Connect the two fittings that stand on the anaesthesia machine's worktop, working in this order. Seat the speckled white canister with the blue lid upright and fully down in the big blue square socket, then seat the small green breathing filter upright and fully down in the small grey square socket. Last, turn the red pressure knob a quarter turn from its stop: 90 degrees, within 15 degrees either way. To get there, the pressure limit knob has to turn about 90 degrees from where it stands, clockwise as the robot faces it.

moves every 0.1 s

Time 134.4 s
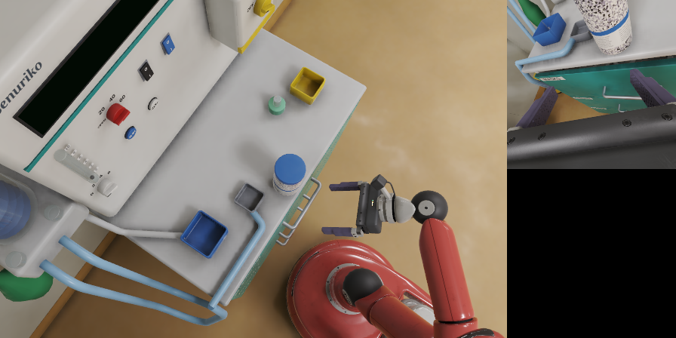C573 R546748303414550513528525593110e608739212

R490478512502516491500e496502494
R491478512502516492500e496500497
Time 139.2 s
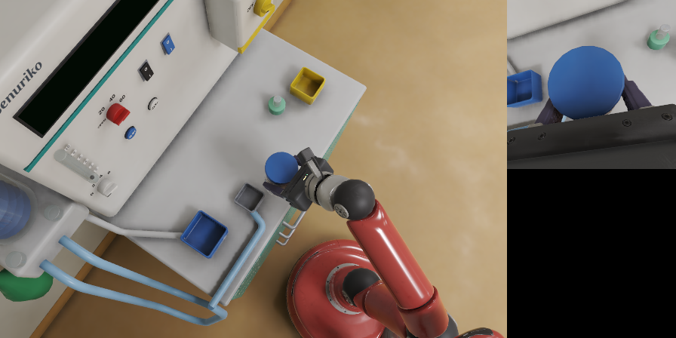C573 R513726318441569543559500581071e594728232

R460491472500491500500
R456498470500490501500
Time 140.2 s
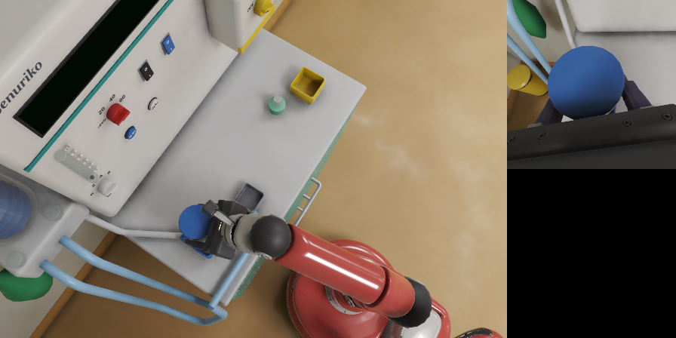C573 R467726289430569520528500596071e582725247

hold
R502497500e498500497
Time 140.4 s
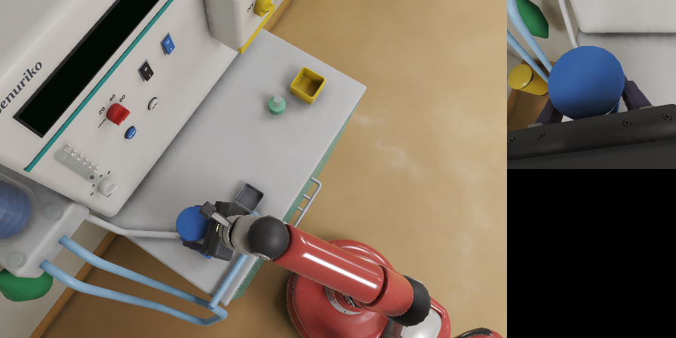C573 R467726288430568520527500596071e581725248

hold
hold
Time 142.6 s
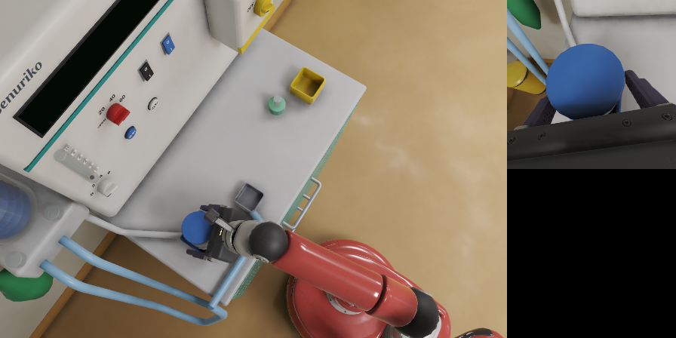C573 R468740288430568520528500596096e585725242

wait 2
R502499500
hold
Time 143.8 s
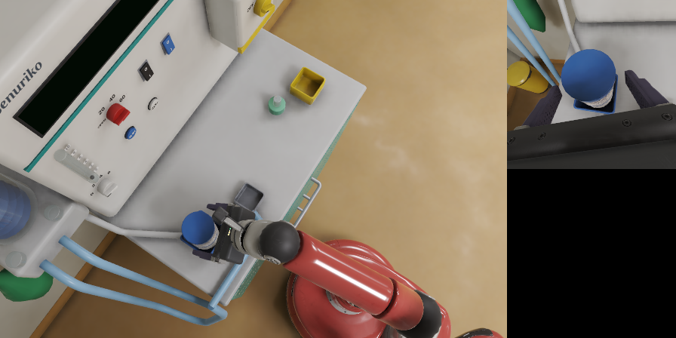C573 R474729287430568520528500596096e586725241

R528472522500506501500
R528484537500509500500
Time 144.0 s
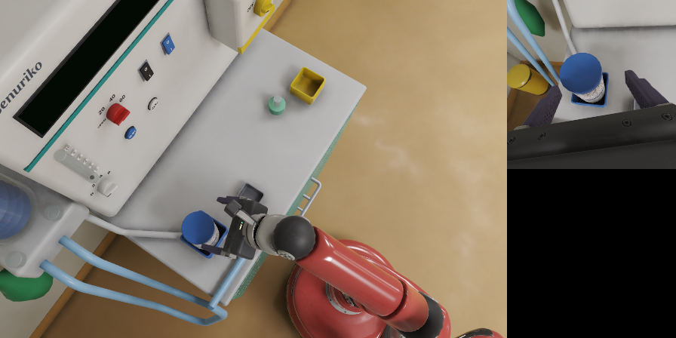C573 R480722291430568523532500595096e587726240

R528494547500510500500
R527500550500510501500
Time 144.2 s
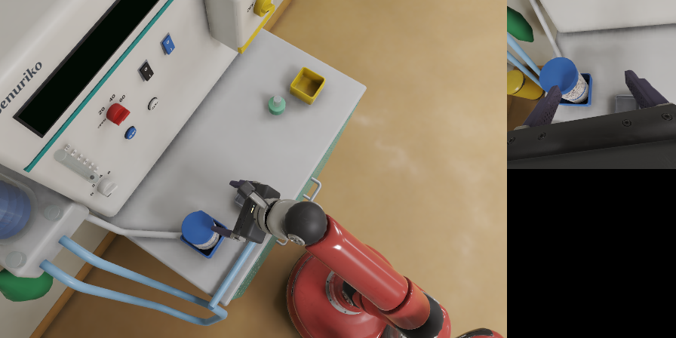C573 R487721301432568528539500592096e587726241

R527504550501511501500
R526508549501511501460
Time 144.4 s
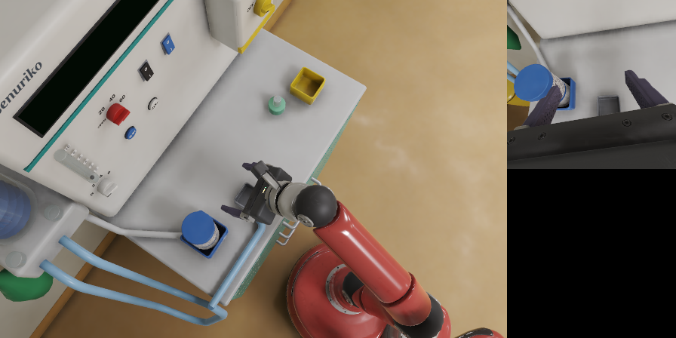C573 R493722312434567534546500589096e587725241

R526510548501510501460
R527512548500510500460
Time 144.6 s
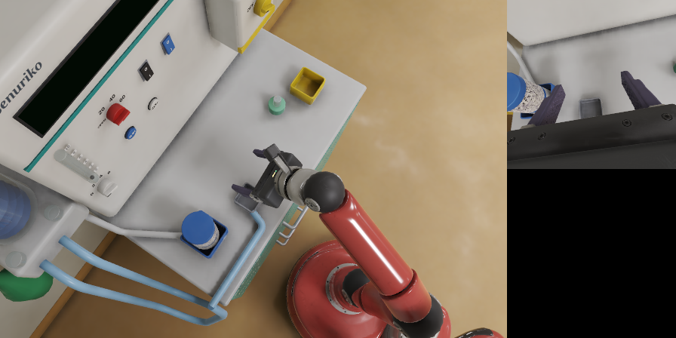C573 R499724322436566539553500585078e587725241

R527513548500511501500
R526515547501511501500
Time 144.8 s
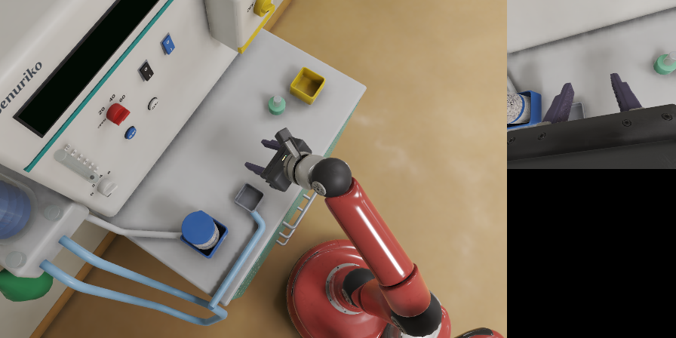C573 R505727333439566544559500581052e586725243

R526514548501511500500
R526514548501510500500
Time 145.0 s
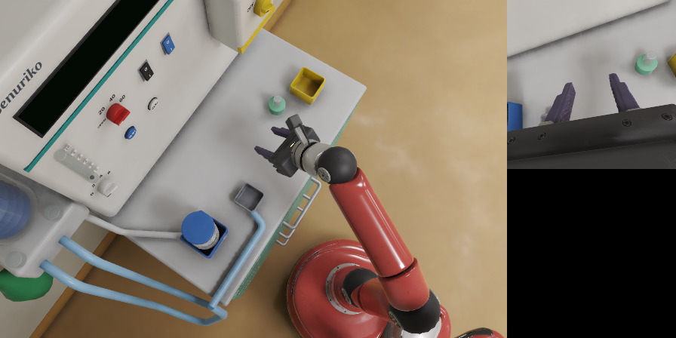C573 R510730343443566550566500575052e585725245

R527514548501510501500
R526514545500510501500
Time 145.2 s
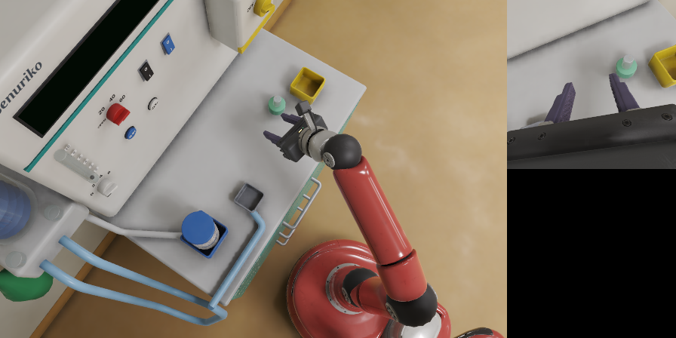C573 R516733353447565554571500570052e584725248

R524512541500510501500
R520510534501508501500
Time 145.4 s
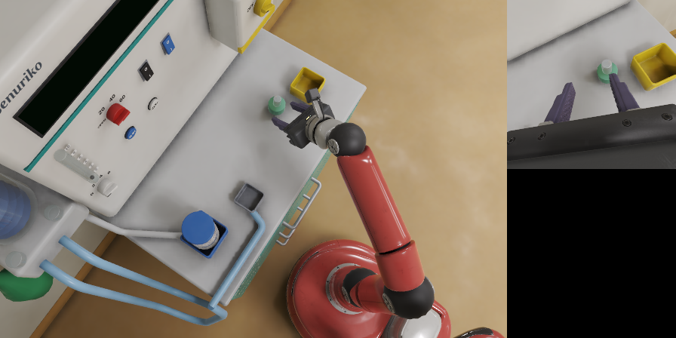C573 R522736363450565558576500565052e583724252

R512505519501504500500
R504501506
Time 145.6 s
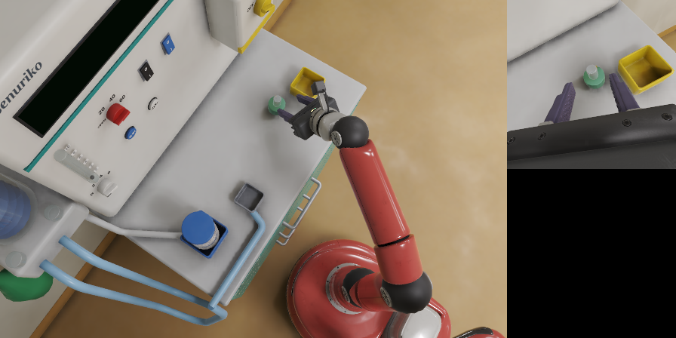C573 R525738367452564560578500562052e582724254

hold
hold
hold
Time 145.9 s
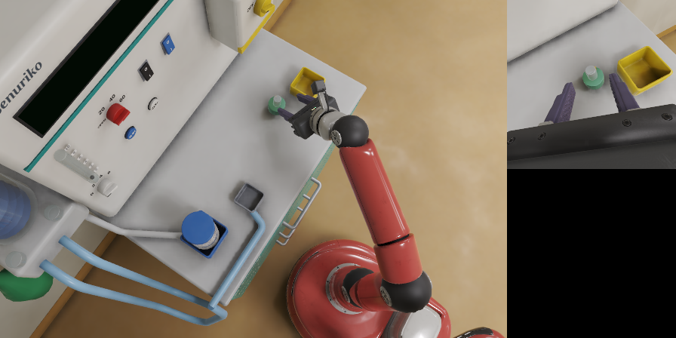C573 R525738368453564560578500562052e582724254

hold
R500500499
hold
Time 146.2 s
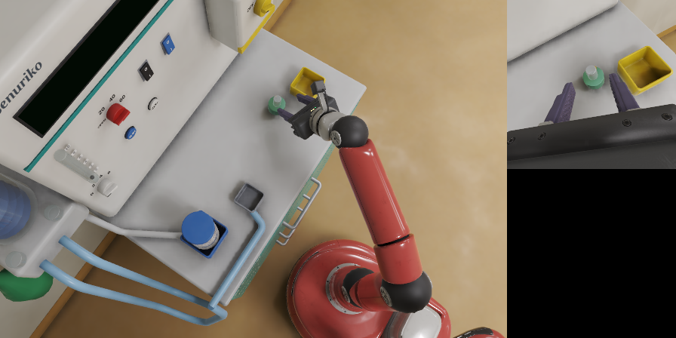C573 R525738367452564560578500562052e582724254

hold
hold
R494509508
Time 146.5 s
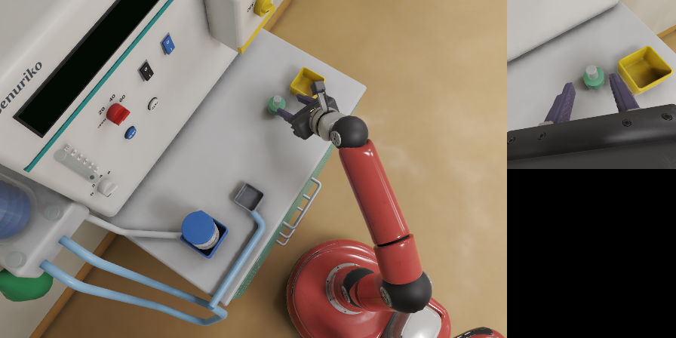C573 R525738367453564560578500562052e582724254

R487518516500501500500
R485521518
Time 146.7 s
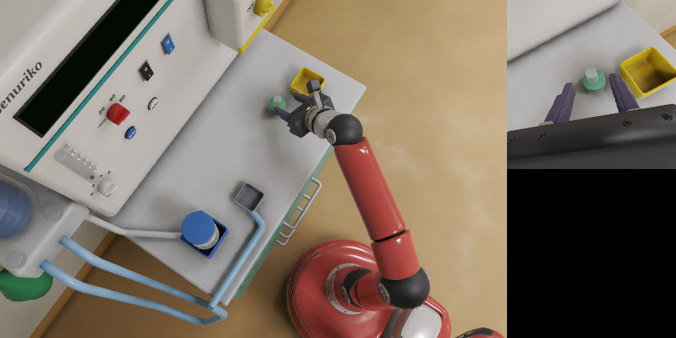C573 R522742371453564560579500562052e581724257

R487517516
R489513513
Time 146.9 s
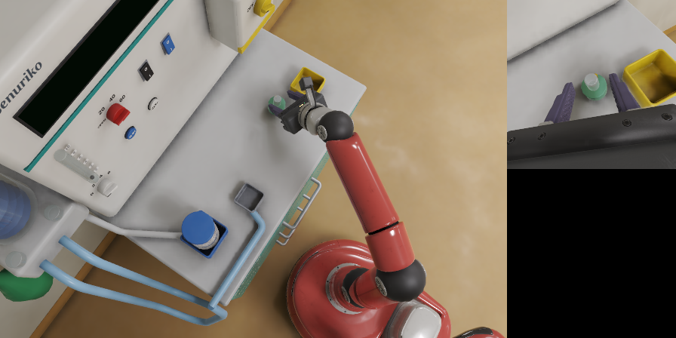C573 R519746375453565560579500562052e579724260

R492510509
R497505504
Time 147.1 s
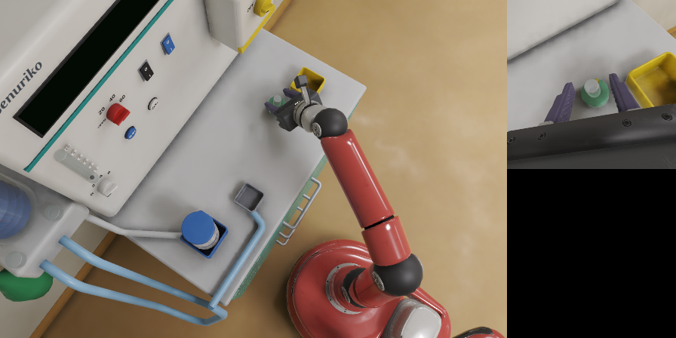C573 R517748377453565560579500562052e578725263

hold
hold
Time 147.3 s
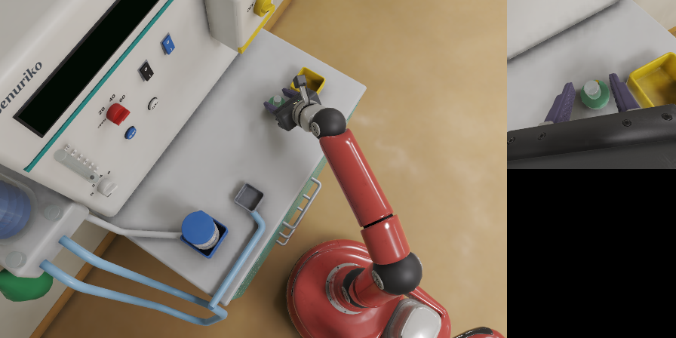C573 R516749377453564560579500562052e578725263

R501499500500500501464
R501499500
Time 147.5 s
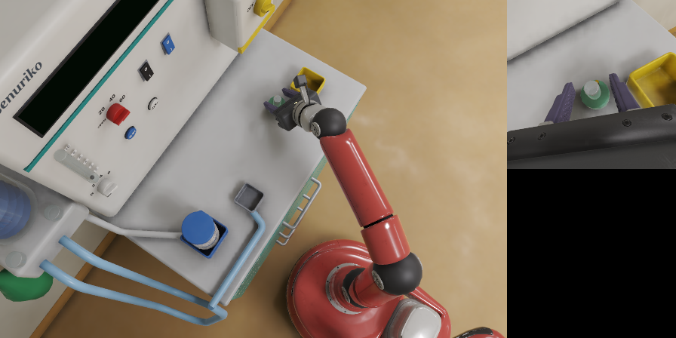C573 R516749377453564560579500562046e578725263

hold
hold
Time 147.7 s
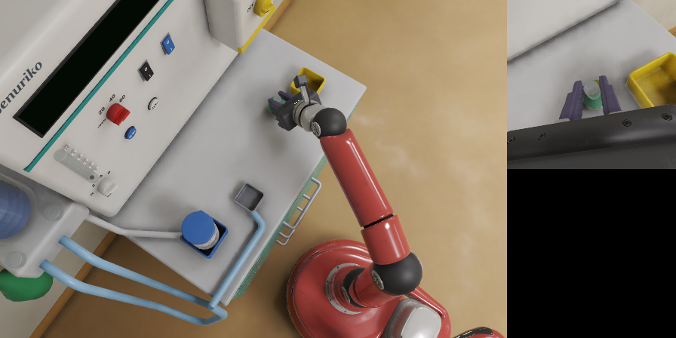C573 R516749377453564560579500562021e578725263

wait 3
R501499499500500500494
hold
hold
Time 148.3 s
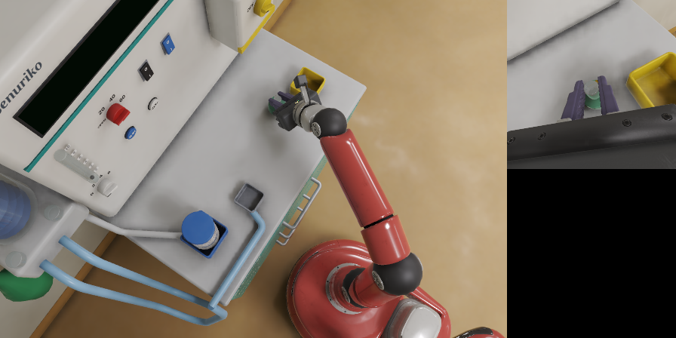C573 R517749377453564560579500562021e578725263

hold
hold
R500484497500499500500
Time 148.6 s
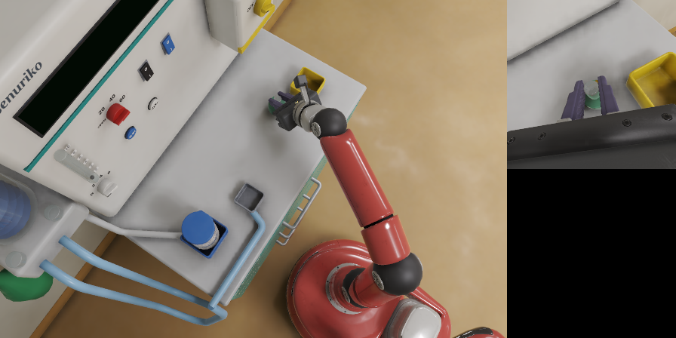C573 R517749377453564560579500562021e578725263

R498470492
R494472476500496500500
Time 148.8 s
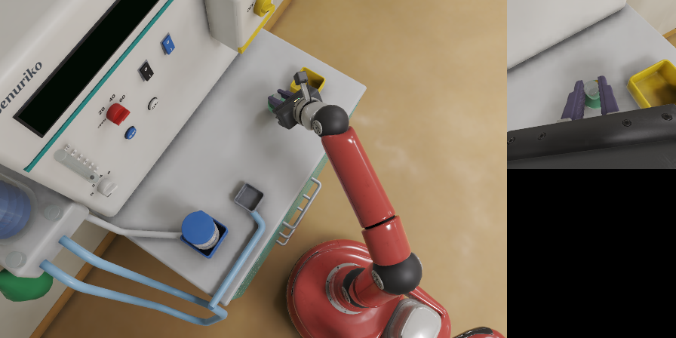C573 R516741375452564559578500563021e578725263

R490482460500493500500
R488491450500492500500
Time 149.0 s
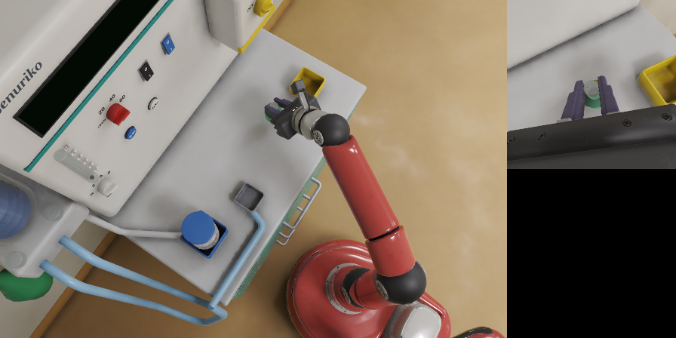C573 R513738365448564557574500567021e580724258

R487498448500492500500
R487501448500492500500
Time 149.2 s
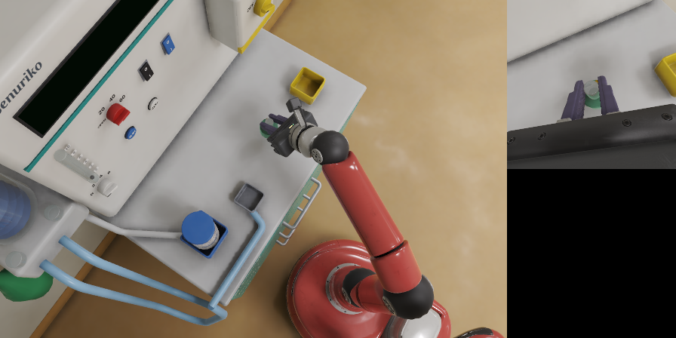C573 R509738353445564554570500572021e583724251

R487501448500492500500
R487501448499491500500
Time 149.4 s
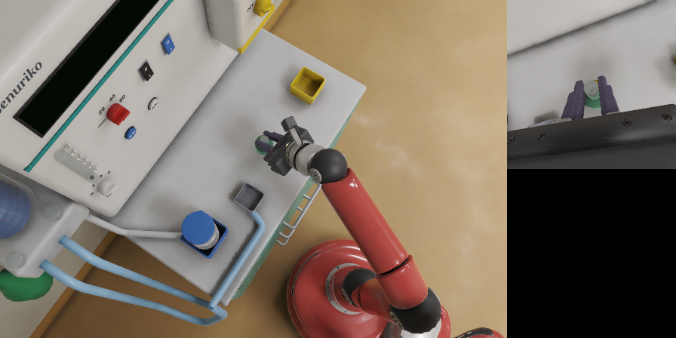C573 R506738342442564550565500576021e586725244

R486501448499491500500
R487501449500492500500
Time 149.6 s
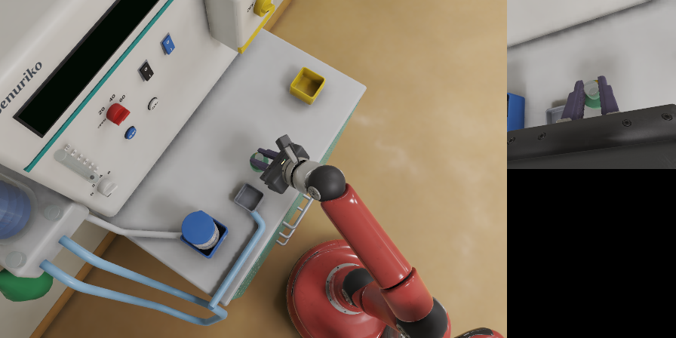C573 R502739330439564546560500580021e589726239

R487501450500492500500
R488500455499492500500
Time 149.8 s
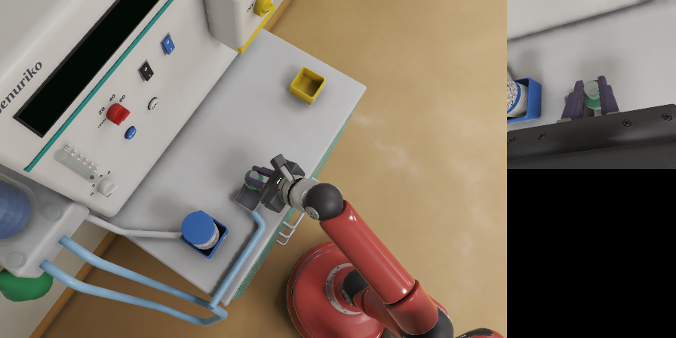C573 R499739319436564543555500583021e592727234

R490500463499493500500
R495501480
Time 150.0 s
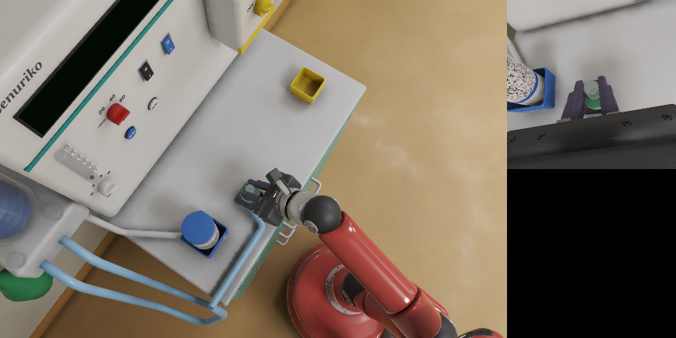C573 R497739312434564539552500586021e594728231

R499500494
hold
hold
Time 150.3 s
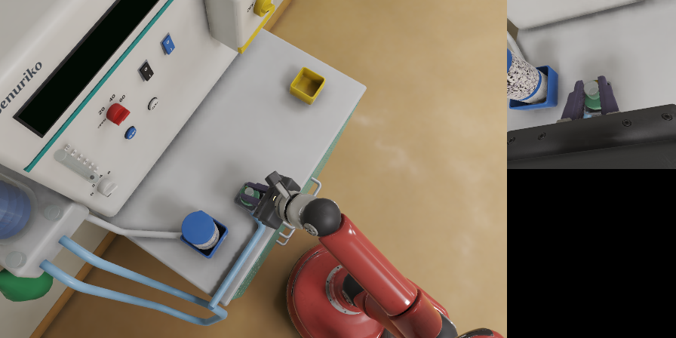C573 R497739311434564539551500586021e594728230

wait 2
R501500502
hold
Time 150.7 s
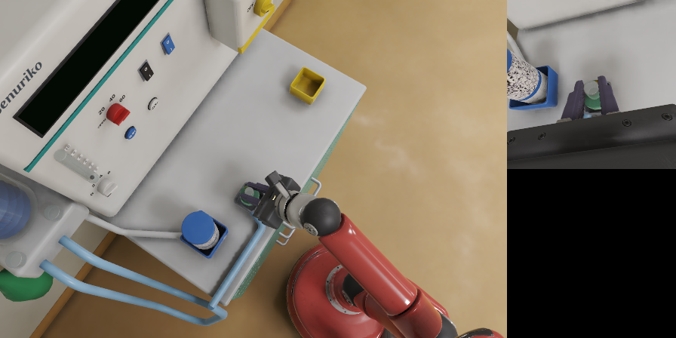C573 R497739312434564539551500586021e594728230

hold
hold
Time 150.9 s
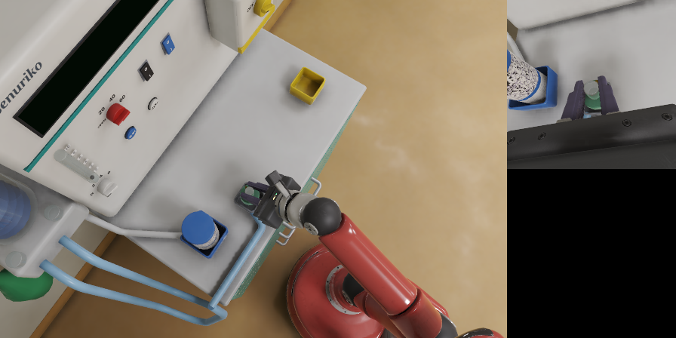C573 R497739312434564539551500586021e594728230

R500505501
R500511502
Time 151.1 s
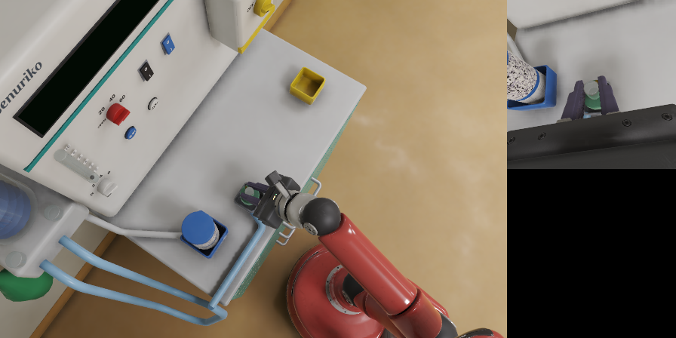C573 R497741312434564539551500586021e594728230

R500515501
R501516501
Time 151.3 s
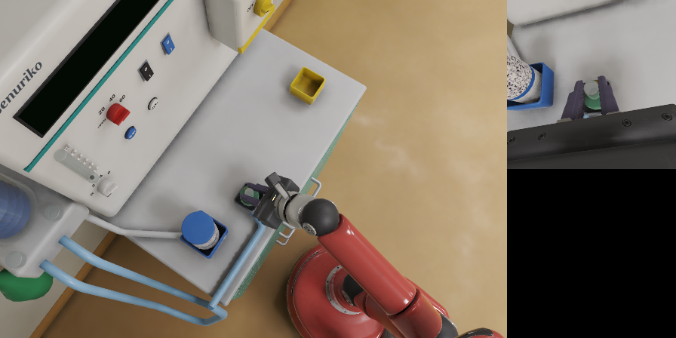C573 R497744312434564539551500586021e595729230

R501515500
R501512501
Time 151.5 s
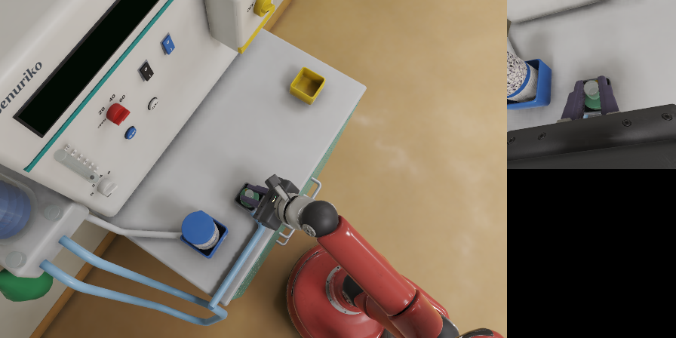C573 R497747312434564539551500586021e595729229

R501507501
hold
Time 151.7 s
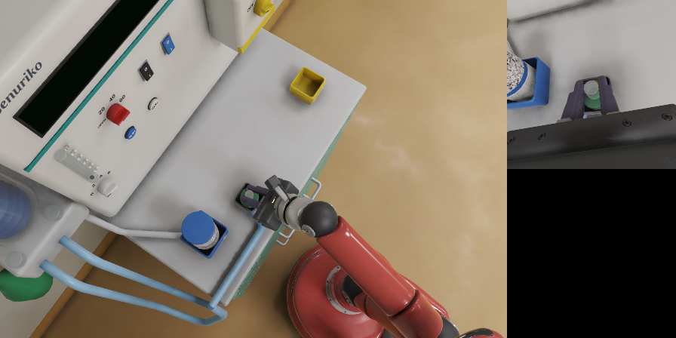C573 R497748312434564539551500586021e595729229

hold
R501502501500500499525
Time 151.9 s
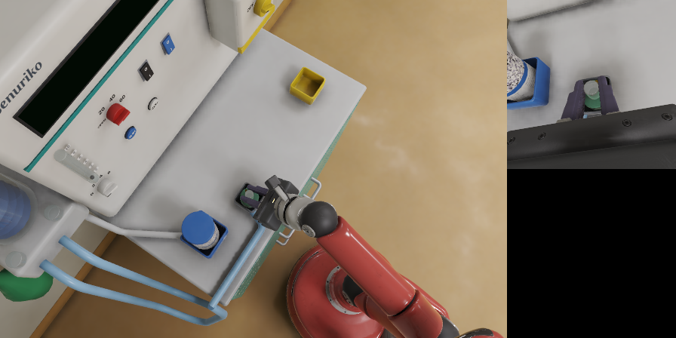C573 R497748312434564539551500586023e596729229

hold
R501500501500500500500
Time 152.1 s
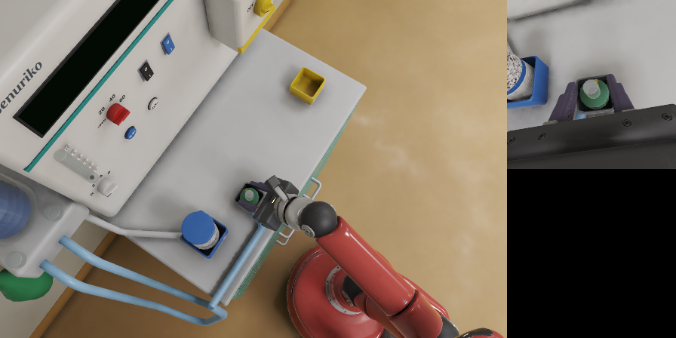C573 R497748312434564539551500586046e595729229

hold
R500499501
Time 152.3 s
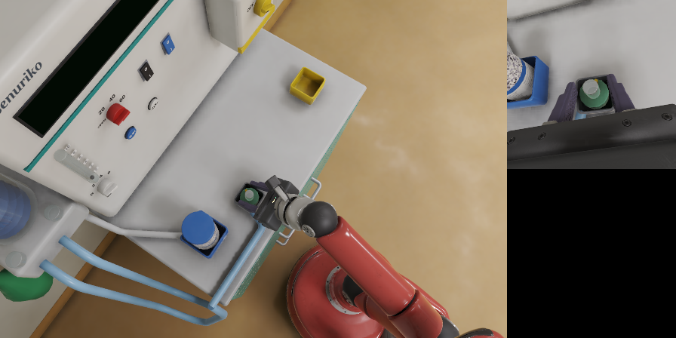C573 R497748312434564539551500586046e596729229

R500499501
hold
hold
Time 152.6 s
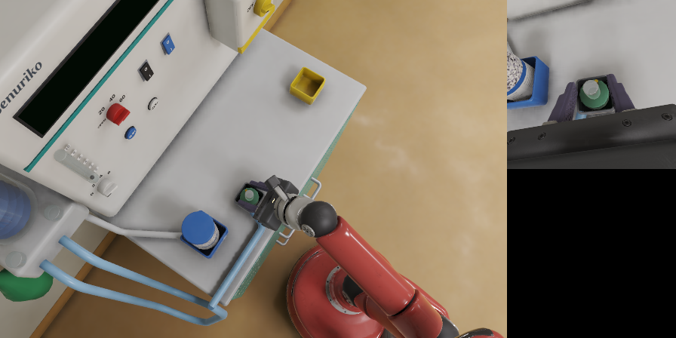C573 R497748312434564539551500586046e595729229

R507484497
R512469494502499500500
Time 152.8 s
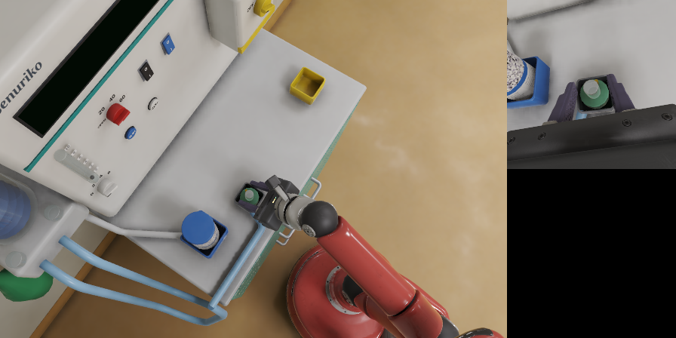C573 R498746311434564539551500586046e596729228

R508466496509494498500
R500471500516488495500
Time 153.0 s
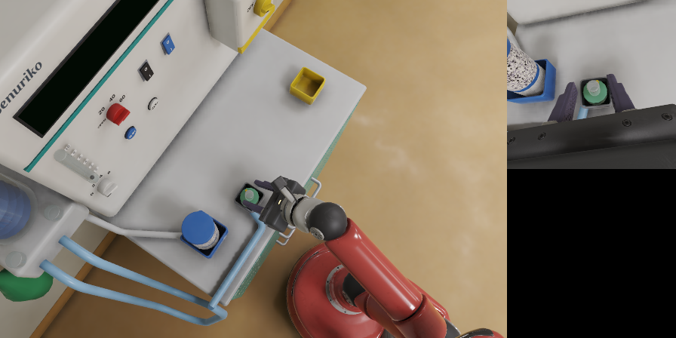C573 R500738310434563541548494588046e596730228

R492476503522484493500
R486479505527481492518
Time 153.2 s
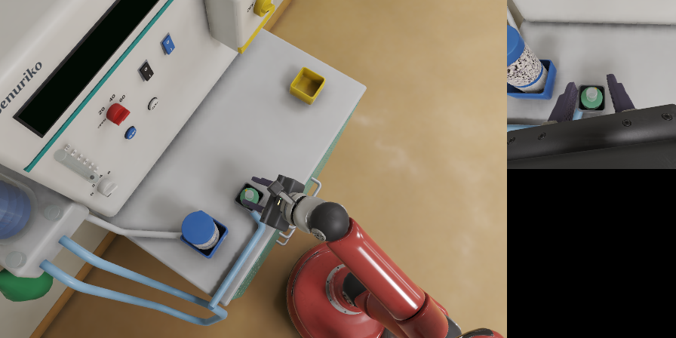C573 R499732310432560543536477590046e597729230

R484480506529479491500
R484480507530479491500
